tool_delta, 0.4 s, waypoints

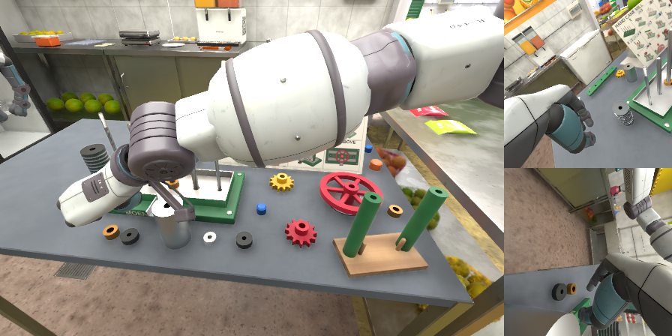R -283 332 313, -32 77 56, -87 0 -50, 23, tips 21 28 153, 22 88 155, 9 55 93. L -534 183 467, -1 100 0, -38 0 -92, 12, tips 21 -41 153, 30 -74 154, 6 -74 154. Base. Head 8 36. Camera 397, 0 59 81, 100 0 0

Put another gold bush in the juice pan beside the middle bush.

R511519506488504485500t500500500i500500500m500499499 L500500500500500500501t500500500i500499500m500500500 B500500500 E501500
